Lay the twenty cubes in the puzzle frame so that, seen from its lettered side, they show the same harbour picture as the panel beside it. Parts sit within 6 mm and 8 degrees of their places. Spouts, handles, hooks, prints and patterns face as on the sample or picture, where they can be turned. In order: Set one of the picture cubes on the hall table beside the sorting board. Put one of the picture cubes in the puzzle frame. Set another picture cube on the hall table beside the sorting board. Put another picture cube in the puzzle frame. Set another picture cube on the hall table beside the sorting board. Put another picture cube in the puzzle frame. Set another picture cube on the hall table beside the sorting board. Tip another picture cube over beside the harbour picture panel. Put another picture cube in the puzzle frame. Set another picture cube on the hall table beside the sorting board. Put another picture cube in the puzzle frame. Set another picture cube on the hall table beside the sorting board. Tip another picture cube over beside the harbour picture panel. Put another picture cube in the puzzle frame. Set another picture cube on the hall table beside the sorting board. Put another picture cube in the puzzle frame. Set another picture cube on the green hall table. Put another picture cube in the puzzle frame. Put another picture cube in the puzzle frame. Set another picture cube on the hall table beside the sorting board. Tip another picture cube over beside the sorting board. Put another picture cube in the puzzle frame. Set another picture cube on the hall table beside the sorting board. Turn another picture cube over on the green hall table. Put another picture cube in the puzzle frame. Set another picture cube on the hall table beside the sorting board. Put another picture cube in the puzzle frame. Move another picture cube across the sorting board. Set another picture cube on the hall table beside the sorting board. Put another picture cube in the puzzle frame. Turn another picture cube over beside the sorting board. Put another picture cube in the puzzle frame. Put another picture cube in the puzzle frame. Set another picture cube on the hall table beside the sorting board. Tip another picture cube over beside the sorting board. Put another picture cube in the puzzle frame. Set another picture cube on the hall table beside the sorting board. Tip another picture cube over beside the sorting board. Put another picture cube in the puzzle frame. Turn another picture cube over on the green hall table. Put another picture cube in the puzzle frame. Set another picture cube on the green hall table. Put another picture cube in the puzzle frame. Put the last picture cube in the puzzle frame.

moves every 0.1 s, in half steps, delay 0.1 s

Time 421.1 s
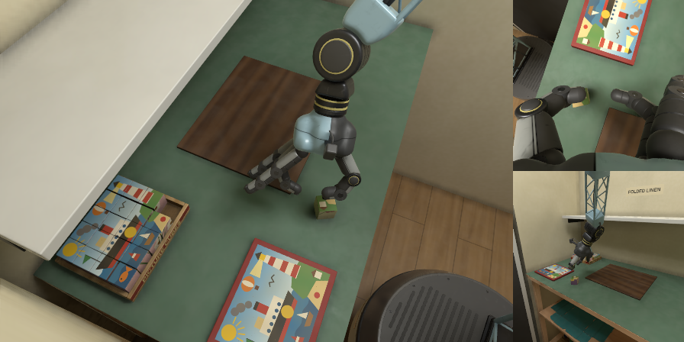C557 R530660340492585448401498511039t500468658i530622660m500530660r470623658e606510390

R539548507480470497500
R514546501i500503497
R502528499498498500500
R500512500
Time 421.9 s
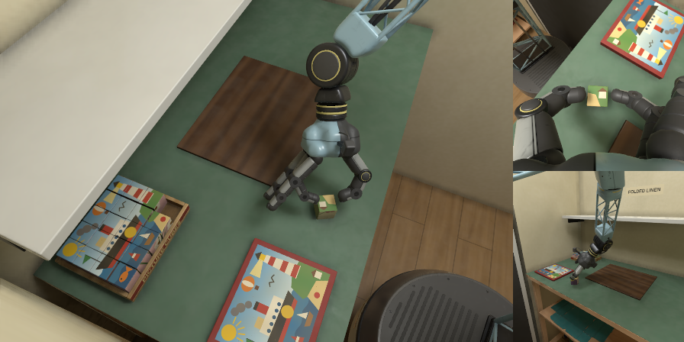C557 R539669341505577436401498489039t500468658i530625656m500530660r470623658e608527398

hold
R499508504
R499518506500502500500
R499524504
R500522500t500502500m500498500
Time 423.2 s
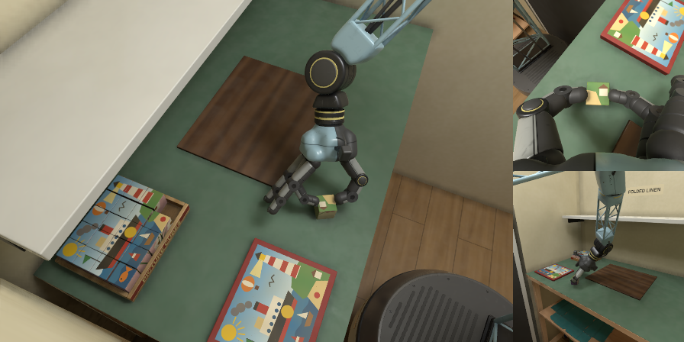C557 R539674342505577436401498490032t500470657i530620661m500526659r470621660e607531399

R500496500i500492506r500497502
R500494500t500502500r500495504
R500492500i500496503r500494504
R500486500
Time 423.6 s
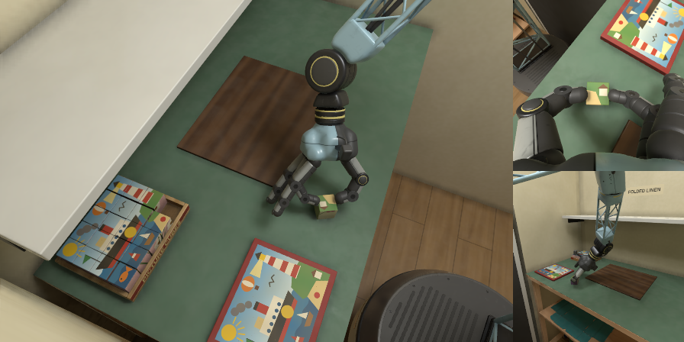C557 R539673342505577436401498490032t500470657i530612667m500526659r470616664e607530399

R500474500m500497500
R496460499500504500500r500498501
R478442499500518500500
R453434499500536500500
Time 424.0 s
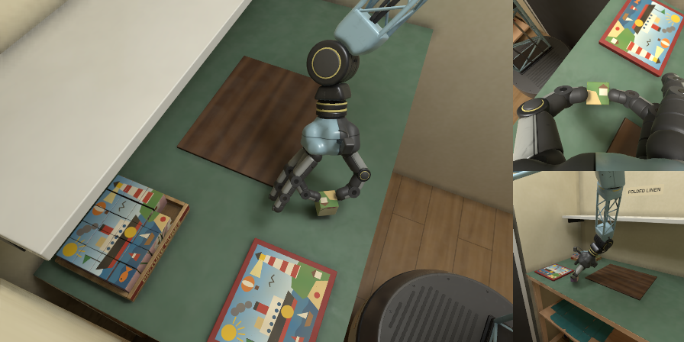C557 R538667342504577436400498492032t500471658i530611667m500526660r470611667e609526398

R422452498500558500500
R396478496498576501500
R384498498498586501500
R381500499500590502500
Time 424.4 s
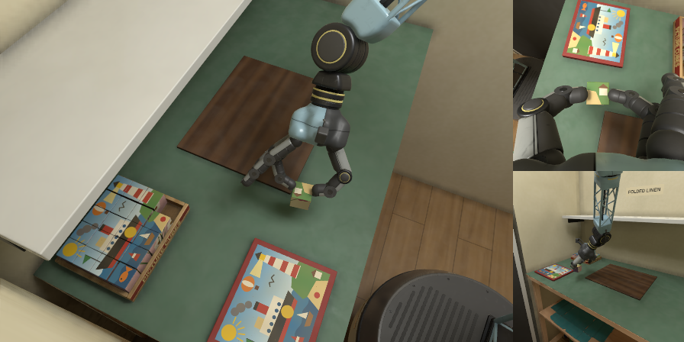C557 R520659341477577440406498533032t500471658i530611667m500526660r470610668e612519396

R380500495500590502500
R379500492500590502500
R379500492500590502500
R379498492501590502500
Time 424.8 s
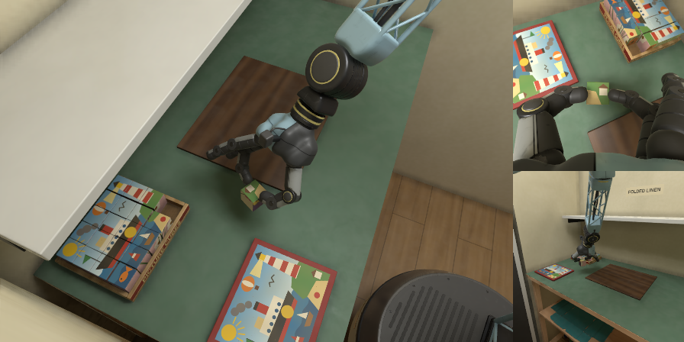C557 R496660341447577464442499581032t500471658i530611667m500526660r470610668e605519394

R383500491501586502500
R385500492502582500500
R389500493502580500500
R389500491502578500500e384532426
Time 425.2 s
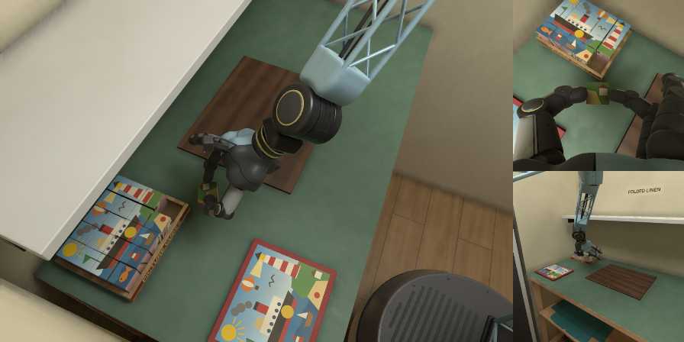C557 R472659341436577498496499600032t500471658i530611667m500526660r470610668e586520384

R408502491502566500500
R430502494502552500500
R458500496504532501500
R481500495502514500500
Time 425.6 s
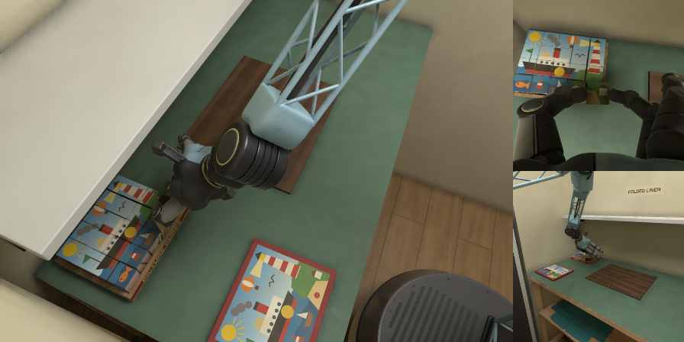C557 R455659340441577525537498593032t500471658i530611667m500526660r470610668e567525371

hold
hold
hold
hold
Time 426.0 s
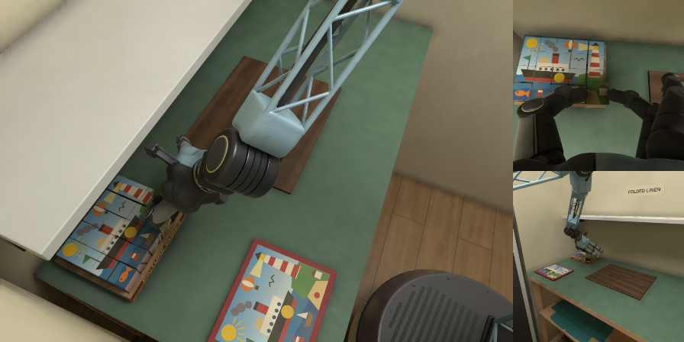C557 R454659340442577527540498592032t500471658i530611667m500526660r470610668e564526368

hold
R502502500
R501506496500502500500
R500512492500504500500
R498520491
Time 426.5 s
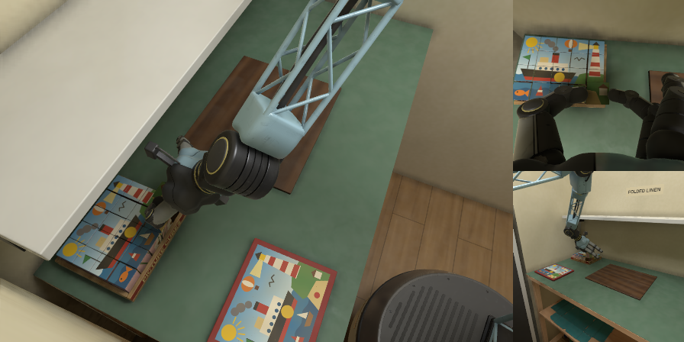C557 R454660340442577527540498592032t500471658i530611667m500526660r470610668e564526368

R499526496
R496526501
R492524500
R492524498
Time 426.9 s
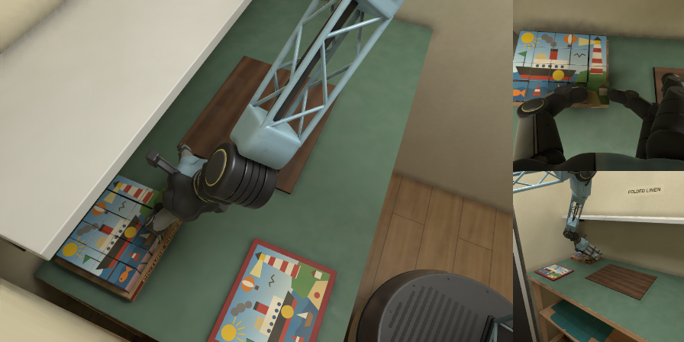C557 R454665339443577528541498591032t500471658i530611667m500526660r470610668e561530367

R499526498
R500524500
R500518500
R500512500
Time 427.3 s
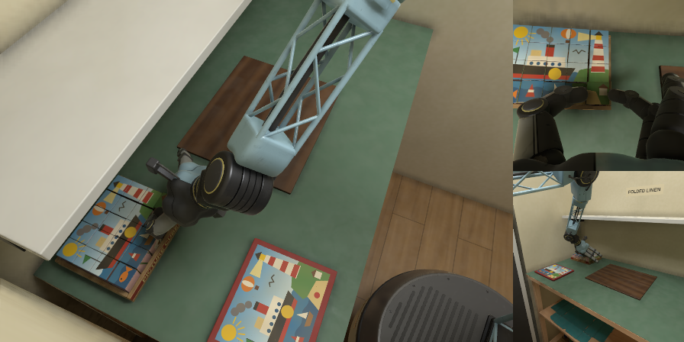C557 R453670339443577528541498591032t500471658i530611667m500526660r470610668e559535367

R500506500
hold
hold
hold
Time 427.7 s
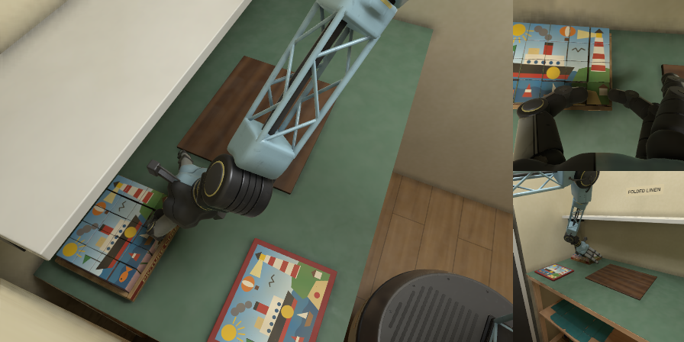C557 R453671339442577528541498591032t500471657i530611667m500526661r470610668e559536367

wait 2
Rt500501500m500498499
Rt500500501m500499500
Rt500499500m500501500
R502500500
R502486500t500498500m500502500e505492503
R505464503t500497500m500502500
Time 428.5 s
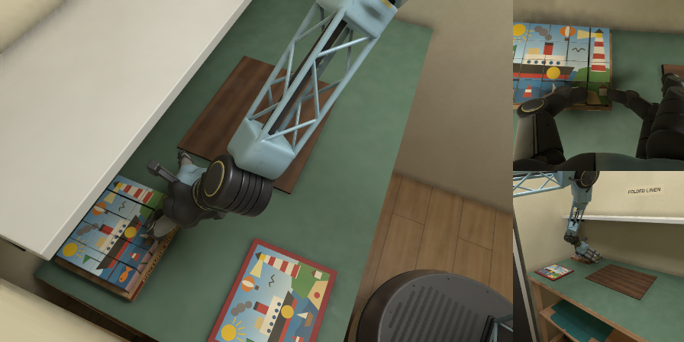C557 R453671338442577528541498591032t500471657i530611667m500526661r470610668e559536368

R524436512499500496500t500497500i500504497m500504500r500505497
R550420522496500491500t500500501i500509494m500501499r500509494
R583424540495500487500t500497500i500511492m500504499r500511492
R608440550491500484500t500494502i500509493m500506501r500509493e585400522
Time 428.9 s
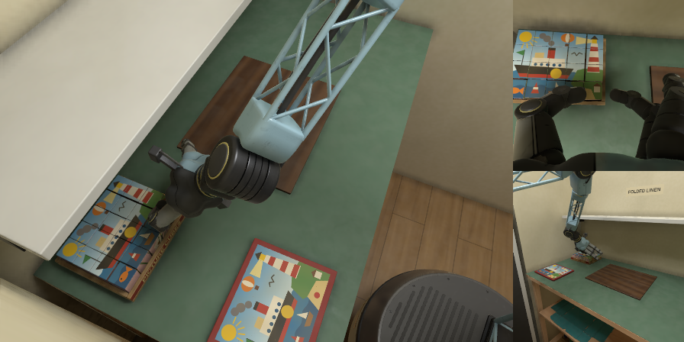C557 R457661341444579527541498591038t500468657i530615665m500529661r470614665e565525368

R620452559490500479500t500491507i500505496m500510507r500506495e592406521
R622456559490502479500t500488512i500503497m500511512
R622458557490500479500t500488516m500510514r500502498
R623460555490500479500t500488512i500503498m500507510
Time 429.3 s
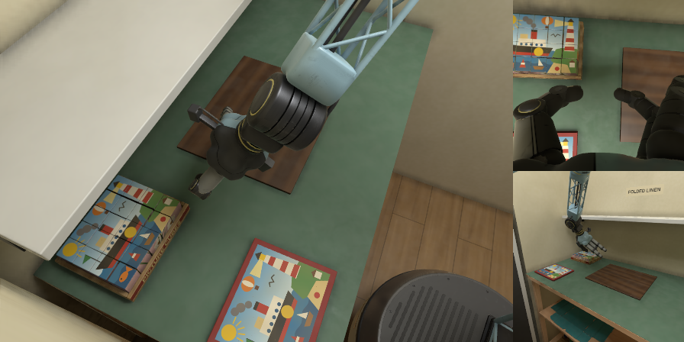C557 R480650351454586523542498591055t500460664i530623659m500539667r470623658e582506372

R620460557490500479500t500489508i500504496m500511507e586416485
R611462552492500480500t500492503i500503497e581430488
R589470541493500484500
R563480529494500488500
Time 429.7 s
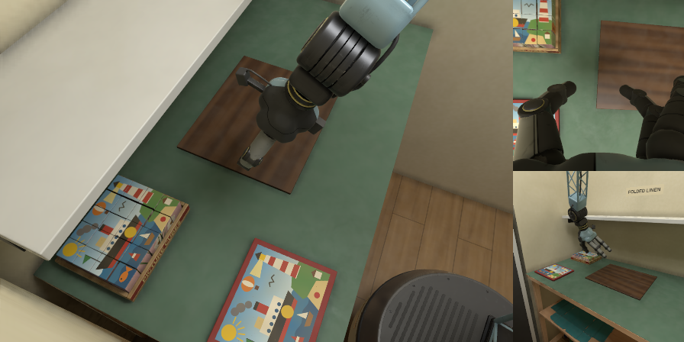C557 R503642362465592518541498591081t500446677i530625657m500551678r470624657e599489370

R533490516
R511496507499500496500
hold
hold
